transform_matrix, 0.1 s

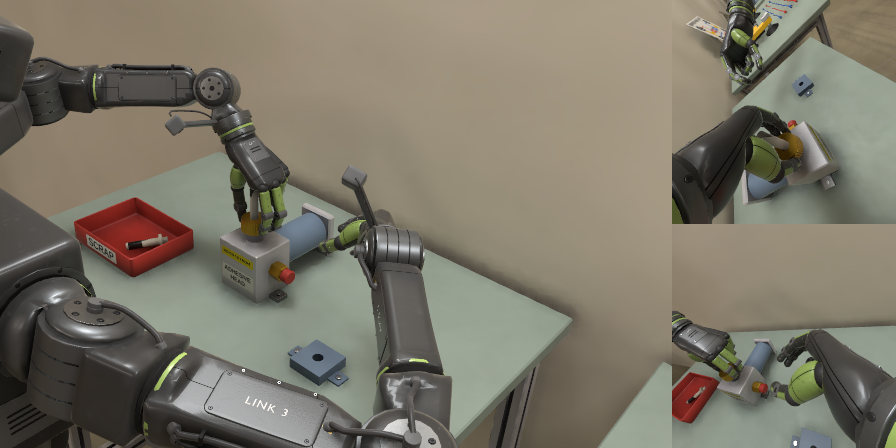R 491 -158 177, 0 82 -57, 100 1 0, 32, tips 15 23 124, 23 70 125, 7 70 125, -10 40 66, -21 39 60. L 501 25 127, 1 0 -100, 3 100 0, 36, tips 20 -21 124, 24 -73 125, 7 -71 125, -10 -43 56, -22 -42 51. Base. Camera -224 -738 755, 66 54 -51, 65 -76 5
right matrix: -0.007 1.000 -0.004 0.491 0.570 0.007 0.821 -0.158 0.821 0.003 -0.570 0.177; gripper: 0.032; thumb: 0.015 0.023 0.124; index: 0.023 0.070 0.125; middle: 0.007 0.070 0.125; ring: -0.010 0.040 0.066; little: -0.021 0.039 0.060
left matrix: -1.000 0.026 0.009 0.501 0.026 1.000 0.004 0.025 -0.009 0.004 -1.000 0.127; gripper: 0.036; thumb: 0.020 -0.021 0.124; index: 0.024 -0.073 0.125; middle: 0.007 -0.071 0.125; ring: -0.010 -0.043 0.056; little: -0.022 -0.042 0.051
base: 0.000 0.000 0.000

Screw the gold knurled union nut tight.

right matrix: -0.006 1.000 -0.005 0.492 0.571 0.007 0.821 -0.159 0.821 0.002 -0.571 0.177; thumb: 0.015 0.024 0.124; ring: -0.010 0.040 0.065; little: -0.021 0.040 0.059
left matrix: -1.000 0.029 0.009 0.502 0.029 1.000 0.005 0.025 -0.008 0.005 -1.000 0.128; gripper: 0.021; thumb: 0.017 -0.052 0.114; index: 0.022 -0.056 0.121; middle: 0.006 -0.058 0.120; ring: -0.011 -0.043 0.056; little: -0.021 -0.042 0.051
